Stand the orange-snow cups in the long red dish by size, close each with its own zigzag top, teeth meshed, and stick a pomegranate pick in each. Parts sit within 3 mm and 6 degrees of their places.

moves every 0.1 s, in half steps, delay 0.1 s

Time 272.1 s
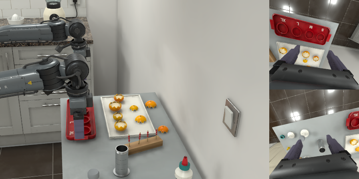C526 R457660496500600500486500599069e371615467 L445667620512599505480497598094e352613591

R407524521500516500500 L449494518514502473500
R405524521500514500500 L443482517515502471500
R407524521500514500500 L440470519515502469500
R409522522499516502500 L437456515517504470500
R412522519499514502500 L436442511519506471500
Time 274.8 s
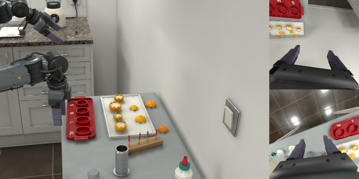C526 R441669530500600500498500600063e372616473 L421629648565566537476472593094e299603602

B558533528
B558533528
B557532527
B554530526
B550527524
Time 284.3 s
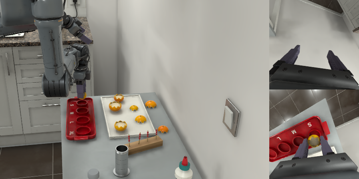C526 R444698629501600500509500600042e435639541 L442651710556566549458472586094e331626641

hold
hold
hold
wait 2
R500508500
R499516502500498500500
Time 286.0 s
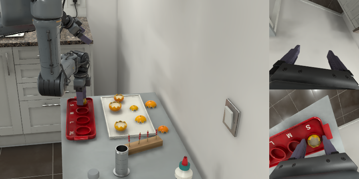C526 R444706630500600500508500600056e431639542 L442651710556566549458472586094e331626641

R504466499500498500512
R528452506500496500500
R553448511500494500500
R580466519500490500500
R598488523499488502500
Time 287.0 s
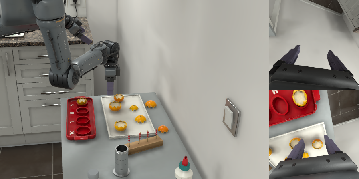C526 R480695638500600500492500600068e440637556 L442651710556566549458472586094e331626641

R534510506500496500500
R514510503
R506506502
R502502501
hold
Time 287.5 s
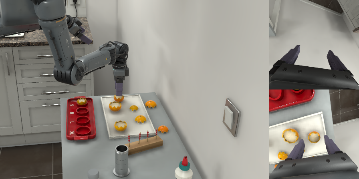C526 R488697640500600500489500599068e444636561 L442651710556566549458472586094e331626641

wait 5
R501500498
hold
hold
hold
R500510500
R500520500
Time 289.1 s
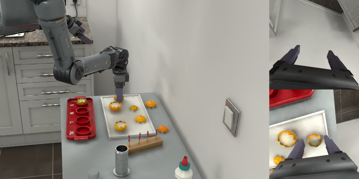C526 R488704639500600500489500599068e443635562 L442651710556566549458472586094e331626641

hold
hold
R500500500500500500477
hold
hold
hold
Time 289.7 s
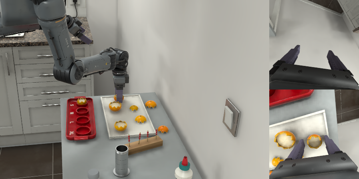C526 R488706639500600500489500599057e443635563 L442651710556566549458472586094e331626641

hold
hold
hold
hold
R500484500
R497468497
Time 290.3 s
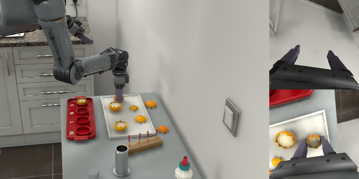C526 R488704639500600500489500599047e443636562 L442651710556566549458472586094e331626641

R485450488500498500500
R466442477
R442460460500496500500
R424486447500494500500
R414500439500494500500
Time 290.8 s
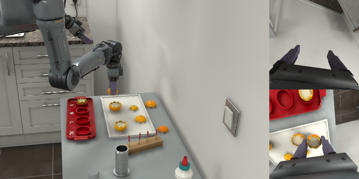C526 R478694633500600500486500599047e440638553 L442651710556566549458472586094e331626641

R413500441500492500500
R413500441500492500500
R415502441499494502500
R421508443499494502500
R430514453
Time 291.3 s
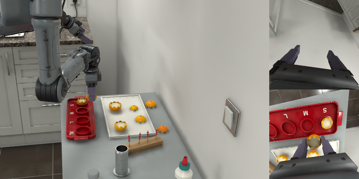C526 R453694615500600500479500598047e432638527 L442651710556566549458472586094e331626641

R455522471500496500500
R483526488
R496518499
R498508499
hold
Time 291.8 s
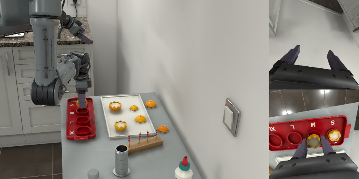C526 R446699611500600500477500597047e431637522 L442651710556566549458472586094e331626641

R502502501
hold
hold
hold
R500508500500502500500
R499516502500504500500
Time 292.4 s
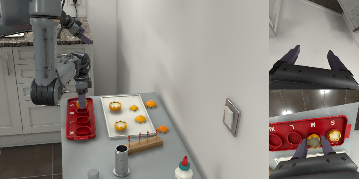C526 R447700611500600500477500597047e431638522 L442651710556566549458472586094e331626641

R499522502
R499526502
R500522500
R500514500500500500514
R500508500
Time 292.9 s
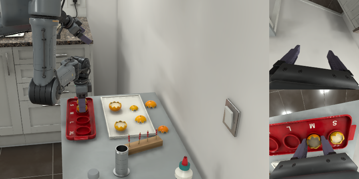C526 R447706611500600500479500598047e429638524 L442651710556566549458472586094e331626641

hold
hold
hold
hold
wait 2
R500482500
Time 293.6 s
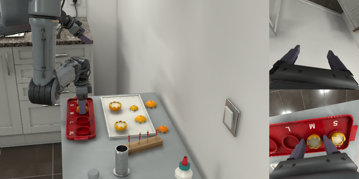C526 R447706611500600500479500598061e429638524 L442651710556566549458472586094e331626641

R503464497500500500512
R520448486
R541444470
R563464451
R578488437498502499500
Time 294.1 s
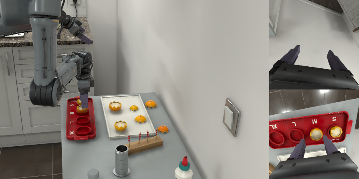C526 R453695607500600501479499598065e429637518 L442651710556566549458472586094e331626641

R585500431
R589500432
R589500432500500500500
R587502432
R584502433
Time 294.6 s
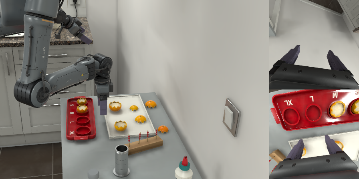C526 R476694588500600500480499598073e417636520 L442651710556566549458472586094e331626641

R580502438
R556506457
R532512477
R514510490
R506506496
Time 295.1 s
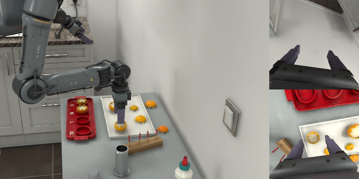C526 R491696576500600500480500598073e415637527 L442651710556566549458472586094e331626641

R503502499
R500500500500502500500
R500500500
hold
hold
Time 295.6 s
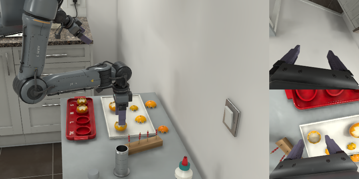C526 R492696575500600500481500598073e415637527 L442651710556566549458472586094e331626641

R502508501
R502520501
R502530501
R502536501
R500532500
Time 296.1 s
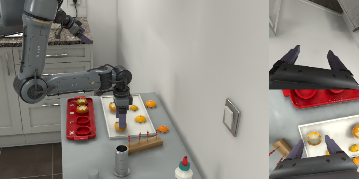C526 R492703575500600500481500598073e416637529 L442651710556566549458472586094e331626641

R500520500
R500510500
hold
hold
R500498500500500500477
hold
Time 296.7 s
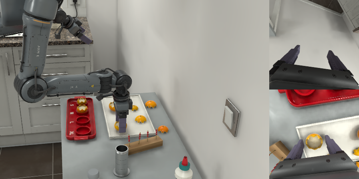C526 R492705575500600500481500598073e415637530 L442651710556566549458472586094e331626641

R500500500
hold
hold
hold
hold
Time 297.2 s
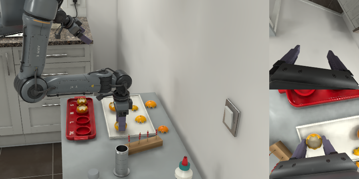C526 R492705575500600500481500598052e415637530 L442651710556566549458472586094e331626641

hold
R500486500
R496470501
R473462509500498500500
R444464520
R418478527500498500500
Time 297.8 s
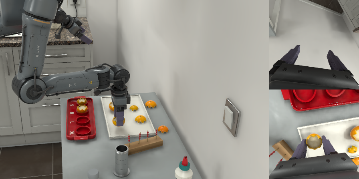C526 R488699577500600500480500598052e415636527 L442651710556566549458472586094e331626641

R407492534500496500500
R402500536500496500500
R401500538500496500500
R402500536
R409500533502498501500
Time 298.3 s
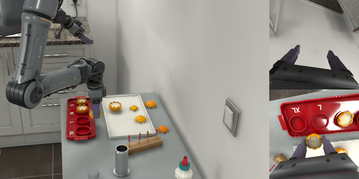C526 R462697586500600500477501597052e416632510 L442651710556566549458472586094e331626641

R437506522502498501500
R468512512
R486510508
R493504506
hold
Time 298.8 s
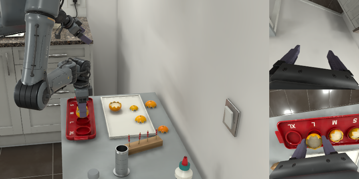C526 R450699590500600500476500597052e424632505 L442651710556566549458472586094e331626641

hold
R500500500
hold
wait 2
R500508500
R500516500
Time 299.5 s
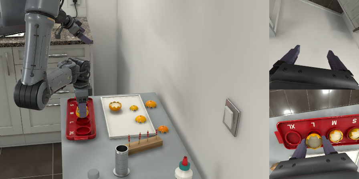C526 R450700591500600500476500597052e423632506 L442651710556566549458472586094e331626641

R499524502
R499526502
R500522500
R500514500500500500514
R500508500
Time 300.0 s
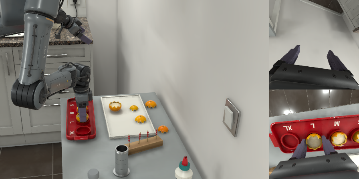C526 R449706591500600500476500597052e421632508 L442651710556566549458472586094e331626641

hold
hold
hold
hold
R500484500
R504466501500500500512
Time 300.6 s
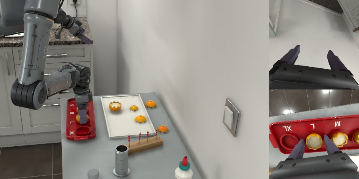C526 R449706591500600500476500597066e421632507 L442651710556566549458472586094e331626641

R519448513500502500500
R535440528499506502500
R558460545500510500500
R576486560500514500500
R585498565500516500500
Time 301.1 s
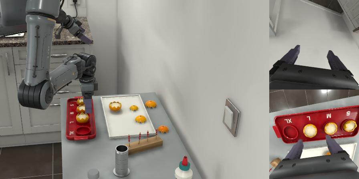C526 R459694598500600500481500598078e427636517 L442651710556566549458472586094e331626641

R587500566500514500500
R586500563500514500500
R577500558500514500500
R553506541500510500500
R529512521
